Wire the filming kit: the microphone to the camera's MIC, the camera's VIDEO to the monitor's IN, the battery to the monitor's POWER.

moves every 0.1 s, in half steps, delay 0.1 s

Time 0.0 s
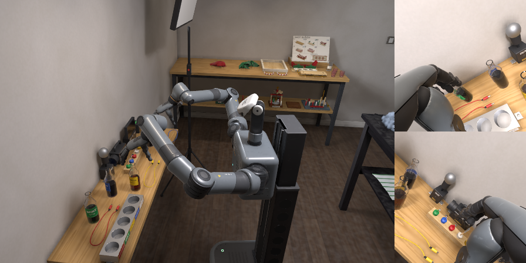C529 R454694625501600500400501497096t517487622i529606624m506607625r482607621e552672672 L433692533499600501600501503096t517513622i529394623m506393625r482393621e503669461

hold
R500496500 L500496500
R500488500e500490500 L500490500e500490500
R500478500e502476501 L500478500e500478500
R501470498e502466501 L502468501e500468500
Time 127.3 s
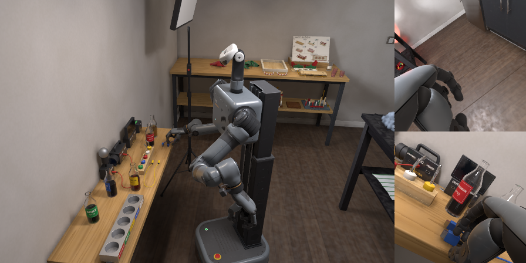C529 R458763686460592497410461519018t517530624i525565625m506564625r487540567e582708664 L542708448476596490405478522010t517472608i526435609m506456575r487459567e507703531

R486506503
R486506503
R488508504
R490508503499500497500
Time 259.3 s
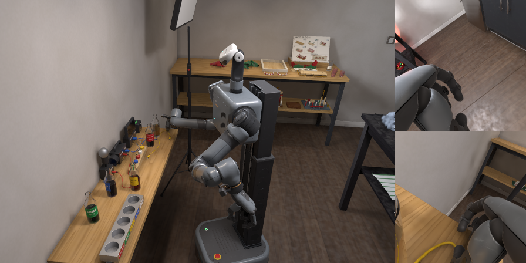C529 R446767740469595498495500600011t517527607i526566609m506544575r487540566e545722680 L542708448476596490405478522010t517472608i526435609m506456575r487459567e507703531

R515462495498472499500
R515468489498468499500
R513480484499466497500
R509488478499464497500e538472528
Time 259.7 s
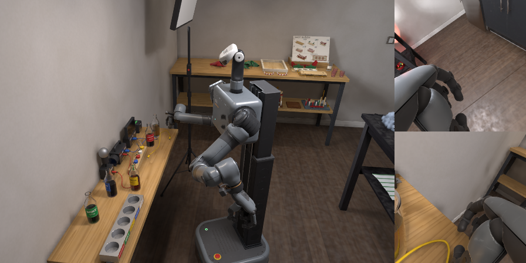C529 R449760738471595491474501597011t517527607i526566609m506544575r487540566e553718684 L542708448476596490405478522010t517472608i526435609m506456575r487459567e507703531

R509496473498464499500e538470528
R509500471498464499500
R509500471498464499500
R509498473498466499500
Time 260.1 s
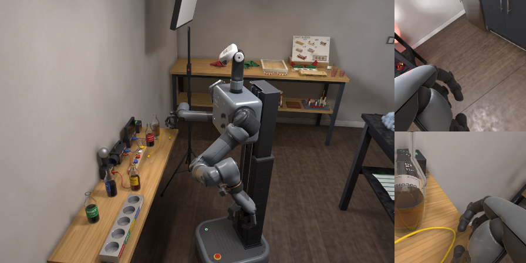C529 R452759732476596483449503586011t517527607i526566609m506544575r487540566e561712690 L542708448476596490405478522010t517472608i526435609m506456575r487459567e507703531

R509500473497466497500
R507500473497464497500
R507500473498464499500
R507498473498466499500
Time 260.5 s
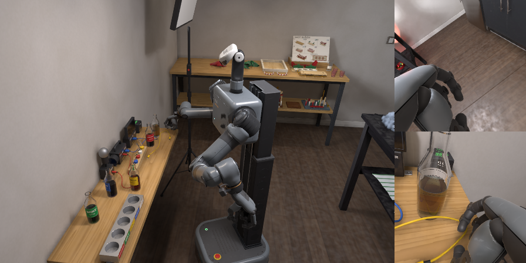C529 R453759725484596476428505569011t517527607i526566609m506544575r487540566e566705696 L542708448476596490405478522010t517472608i526435609m506456575r487459567e507703531

R507500473498466499500
R504506474498466499500
R504512474497468497500
R500520474497470497500
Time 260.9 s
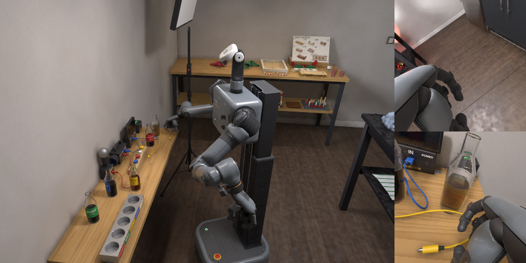C529 R455760719491595472412506548011t517527607i526566609m506544575r487540566e567697703 L542708448476596490405478522010t517472608i526435609m506456575r487459567e507703531

R498524478498472499500
R496518483500480500500
R497512490500488500500
R498506495498494499500
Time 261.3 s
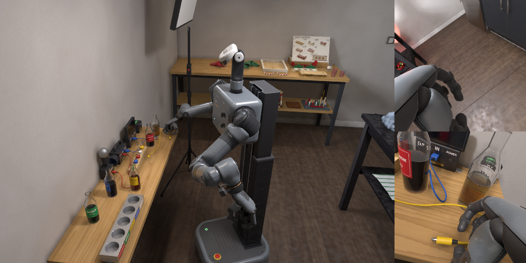C529 R455765714498595470405508531011t517527607i526566609m506544575r487540566e564692709 L542708448476596490405478522010t517472608i526435609m506456575r487459567e507703531

hold
R501500498500500500500
hold
R502500501
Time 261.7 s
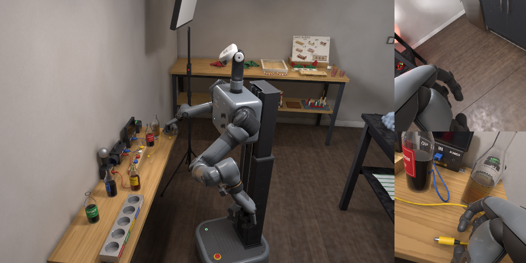C529 R455765714499595469405508529011t517527607i526566609m506544575r487540566e563692709 L542708448476596490405478522010t517472608i526435609m506456575r487459567e507703531

hold
R498504499500498500500
R496510499500496500500
R498512499500494500500
R500510500
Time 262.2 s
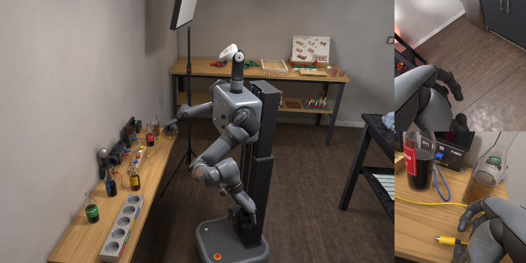C529 R454767714499595469404508527011t517527607i526566609m506544575r487540566e562691710 L542708448476596490405478522010t517472608i526435609m506456575r487459567e507703531

R498510499500498500500
R498510499
R500510500
R500510500
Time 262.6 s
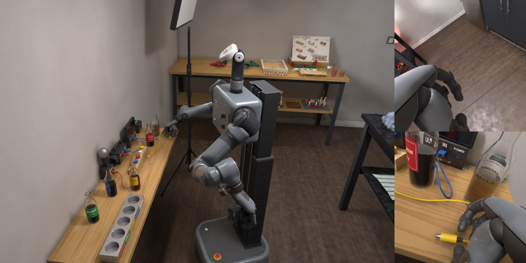C529 R454769714500595469404508526011t517527607i526566609m506544575r487540566e561692710 L542708448476596490405478522010t517472608i526435609m506456575r487459567e507703531

R500510500
R500510500
R500510500
R502500501i500500501
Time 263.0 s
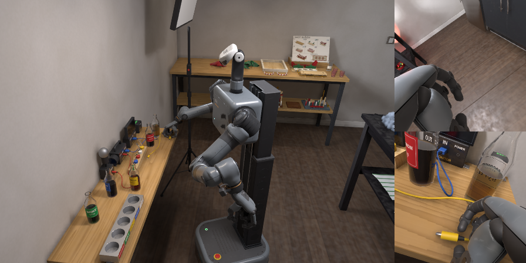C529 R454770714500595469404508526011t517527607i526565608m506544575r487540566e561693710 L542708448476596490405478522010t517472608i526435609m506456575r487459567e507703531

R502498501
Ri500500501
R500500500
hold
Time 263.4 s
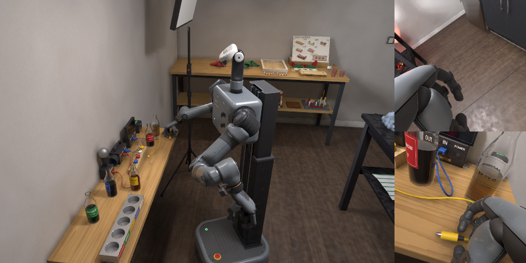C529 R454770714500595469404508526011t517527607i526565609m506544575r487540566e561693710 L542708448476596490405478522010t517472608i526435609m506456575r487459567e507703531

hold
Rt500505500i500495500
hold
Ri500495500
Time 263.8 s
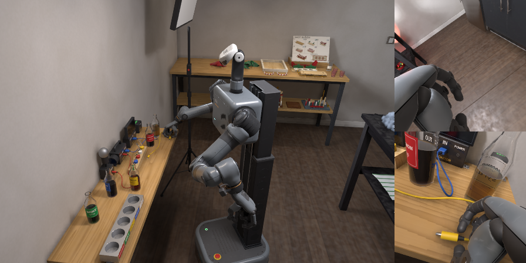C529 R454770714500595469404508526007t517529607i525563609m506544575r487540566e561693710 L542708448476596490405478522010t517472608i526435609m506456575r487459567e507703531

Ri500495500
Rt500501500i500495500
Rt500501500i500495500
Rt500503500i500495500
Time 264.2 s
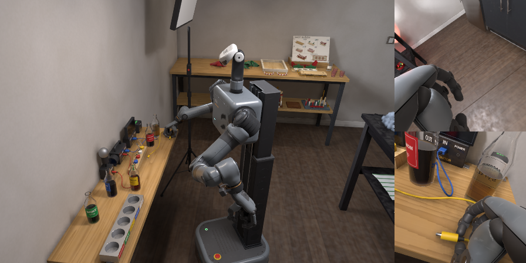C529 R454770714500595469404508526001t518532607i525557609m506544575r487540566e561693710 L542708448476596490405478522010t517472608i526435609m506456575r487459567e507703531

R500502500t500504500i500495500
Rt500504500i500499500
Rt500500499i500499499
Rt500503498i500496497m500500498r500501499
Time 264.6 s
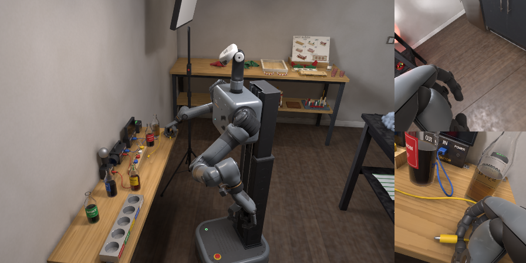C529 R454770714500595469404508526000t518535608i525554609m506544575r487540566e561693710 L542708448476596490405478522010t517472608i526435609m506456575r487459567e507703531

R500504500t501505498i500493496m500500497r500500497
Rt501506498
Rt501506498i500494497m500500497r500500497
Rt501506498m500500497r500500497
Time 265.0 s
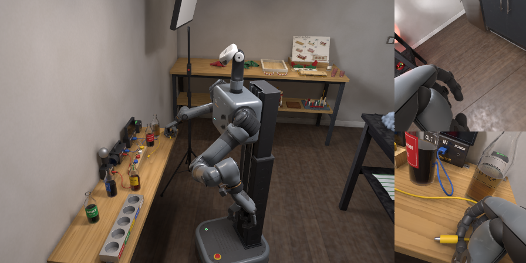C529 R454770714500595469404508526000t517535607i524552608m506544572r487540564e561693710 L542708448476596490405478522010t517472608i526435609m506456575r487459567e507703531

Rm500500497r500500497
Rm500500497r500500497
hold
Rt501506498m500500497r500501497
R500498500
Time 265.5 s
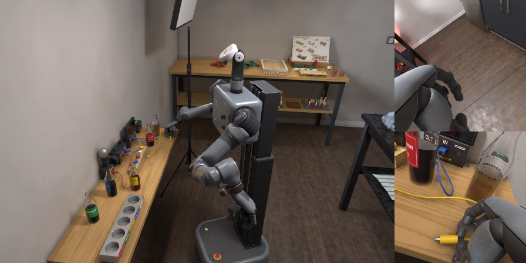C529 R454770714500595469404508526000t517535607i524552608m506544568r487540560e561693710 L542708448476596490405478522010t517472608i526435609m506456575r487459567e507703531

R500490500i500494497m500500497
R500480500t501505498r500501499
R500472500t501503499i500496498m500501498
R500472500i500497499m500501500r500501500
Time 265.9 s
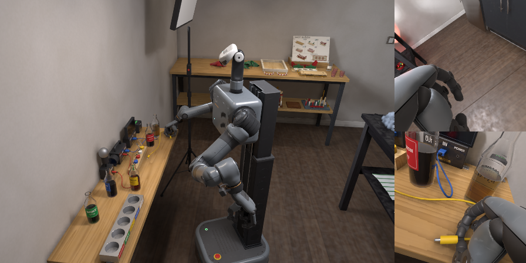C529 R454768714500595469404508526000t517535607i524552609m506544565r487541557e562692710 L542708448476596490405478522010t517472608i526435609m506456575r487459567e507703531

R498476499r500500501
R500484500t501503499m500500502
Rr500500502
hold
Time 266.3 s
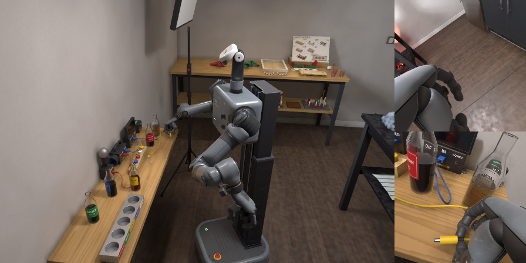C529 R454763714500595469404508526000t517535607i524552609m506545565r487542558e563690711 L542708448476596490405478522010t517472608i526435609m506456575r487459567e507703531

hold
R500498506499504497500
R501494513499510493500
R500490522496518488500
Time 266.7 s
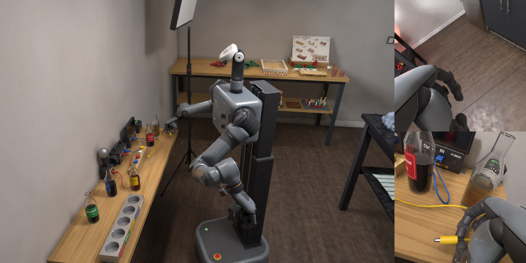C529 R454763715501595469405510528000t517535607i524552609m506544566r487542559e563690711 L542708448476596490405478522010t517472608i526435609m506456575r487459567e507703531

R501486530495526485500
R502484538496530483500
R503484540495530481500
R501484539495530481500
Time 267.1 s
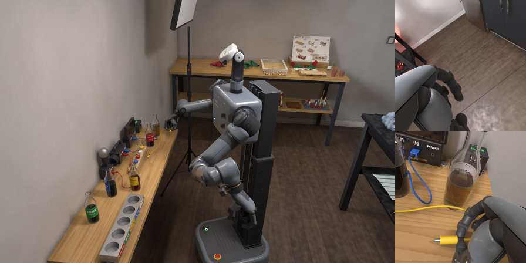C529 R455760721505594465414522546000t517535607i524552609m506544566r487542559e561690712 L542708448476596490405478522010t517472608i526435609m506456575r487459567e507703531

R499482539495532481500
R498486536494532483500
R495488533493532484500
R489492528491532485500
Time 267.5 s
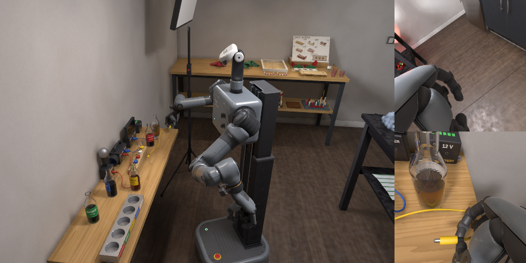C529 R455756729508591459431535563000t517535607i524552609m506544566r487542559e556689714 L542708448476596490405478522010t517472608i526435609m506456575r487459567e507703531

R479494524490532487500
R477496521489532489500
R475498518487534490500
R474498517489534491500
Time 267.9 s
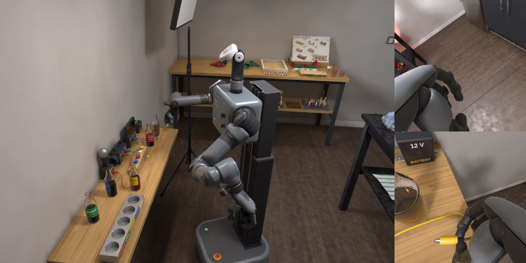C529 R450755734505586449453547575000t517535607i524552609m506544566r487542559e548691716 L542708448476596490405478522010t517472608i526435609m506456575r487459567e507703531

R474498517489532491500
R475498518487532490500
R475498520489534491500
R475500518489534491500e457498504
